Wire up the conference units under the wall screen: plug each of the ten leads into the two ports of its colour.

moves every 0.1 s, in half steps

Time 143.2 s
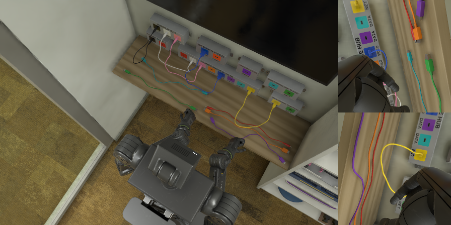C570 R570883343582557500501500600013t512521604i513558606m505536563r492534556l482533550e528866247 L497883388461557572412500452014t513479604i513442605m505463562r492466555l482467550e426866318

R499500498
hold
B500501500
B500507500
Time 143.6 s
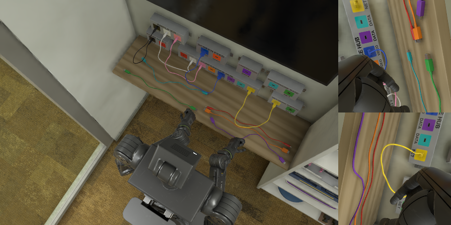C570 R570883343582557500501500600013t512521604i513558606m505536563r492534556l482533550e528866247 L497883388460557572412500452014t513479604i513442605m505463562r492466555l482467550e426866318

B500516500
B500526500
B501535500
R492498503500500500500 L492500503 B501544500
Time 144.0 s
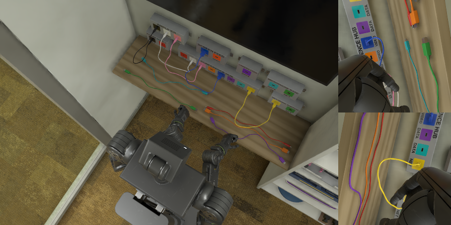C570 R560883349582557500501500600013t512521604i513558606m505536563r492534556l482533550e519866252 L487883395460557572412500452014t513479604i513442605m505463562r492466555l482467550e417866324

B500551499
B500557499
R497498499 B501561499
B501564500
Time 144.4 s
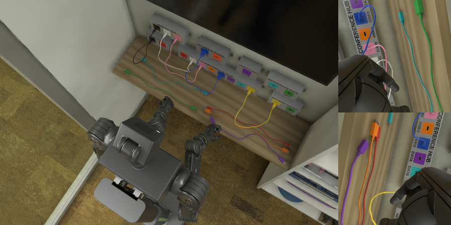C570 R542883360582557500501500600013t512521604i513558606m505536563r492534556l482533550e499866265 L470882406461557572412500452014t513479604i513442605m505463562r492466555l482467550e398866336

B501565500
B500564500
B500562499
B501558499
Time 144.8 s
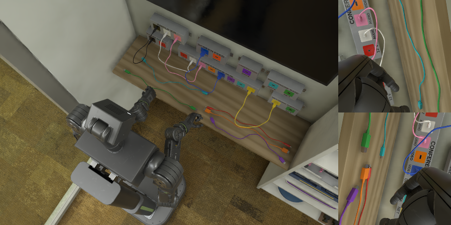C570 R516883377582557499501500600013t512521604i513558606m505536563r492534556l482533550e476866280 L443883423461558572412500452014t513479604i513442605m505463562r492466555l482467550e375866351

B501553500
B500547500
B500539500
B501530500
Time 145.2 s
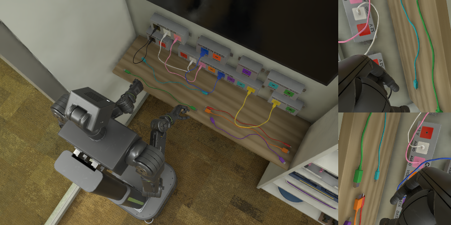C570 R500883388582557499501500600013t512521604i513558606m505536563r492534556l482533550e459866291 L427883434461558572412500452014t513479604i513442605m505463562r492466555l482467550e358866362

B500521500
B500511500
hold
hold
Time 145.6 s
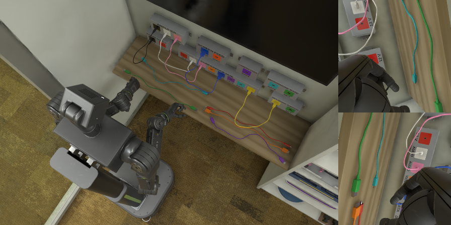C570 R497883390582557499501500600013t512521604i513558606m505536563r492534556l482533550e454866294 L424883436461558572412500452014t513479604i513442605m505463562r492466555l482467550e353866366

hold
hold
hold
R500502504500504500500e504502507 L494504506499496498500
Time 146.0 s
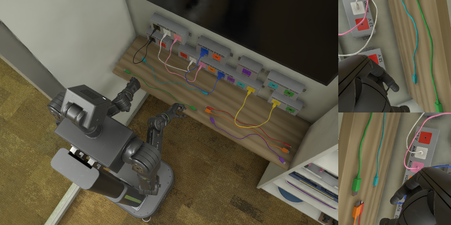C570 R497883390582557499501500600013t512521604i513558606m505536563r492534556l482533550e454866294 L425883435461557572412500452014t513479604i513442605m505463562r492466555l482467550e353866366

R505510508501506502500e512504516 L493510511499490498500
R513520518500514504500e519508530 L490518525496480498500
R519528526500520504500e527508547 L484528538494472494500
R524536537502526506500e535508563 L479538553493464493500
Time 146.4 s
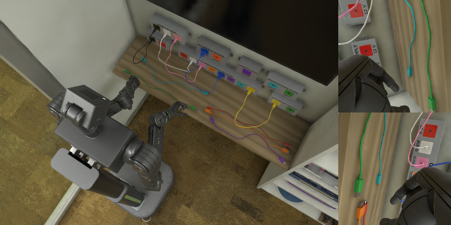C570 R499887393580559492510500599013t512521604i513558606m505536563r492534556l482533550e457868298 L422886440454560565419500442014t513479604i513442605m505463562r492466555l482467550e356867366

R527542542502530506500e539506572 L472544565493460493500
R529546546501532509500e525504581 L470546576491458494500
R531546545501534509500 L468546584494458494500
R527540542503530508500 L468542587495462496500
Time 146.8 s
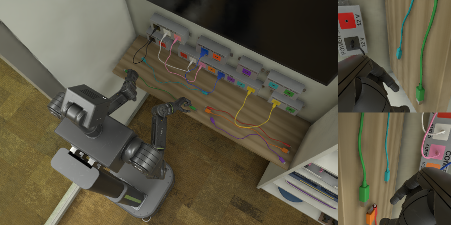C570 R505895401575563477529500596013t512521604i513558606m505536563r492534556l482533550e461868312 L417895454441565549436500423014t513479604i513442605m505463562r492466555l482467550e365868370

R524534537502526506500 L468536584499468498500
R517526527500520504500e504494554 L475526568500476500500
R511518517500514504500e512496537 L483518548500484500500
L492508524
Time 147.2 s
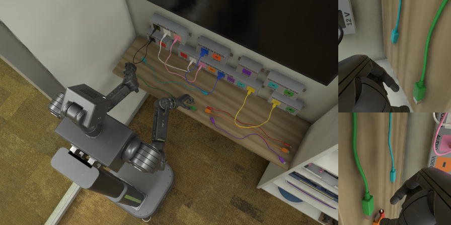C570 R507899405570565469541500591013t512521604i513558606m505536563r492534556l482533550e461867322 L412900465435565540448500415014t513479604i513442605m505463562r492466555l482467550e372868378

R503502501 L496502509
hold
R499500498
hold
L499500498
